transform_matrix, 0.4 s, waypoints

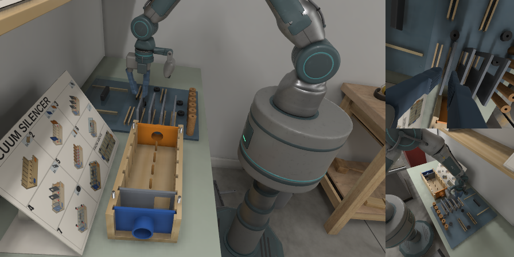R 588 -34 133, 0 0 -100, -99 -12 0, 18. Base. Camera 353 820 621, 2 -81 -58, -98 -12 14
matrix: 0.122 -0.992 -0.001 0.588 -0.992 -0.123 0.004 -0.034 -0.004 0.001 -1.000 0.133; gripper: 0.018
base: 0.000 0.000 0.000

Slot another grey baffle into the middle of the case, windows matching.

matrix: 0.123 -0.992 0.008 0.590 -0.992 -0.123 -0.003 -0.034 0.004 -0.007 -1.000 0.081
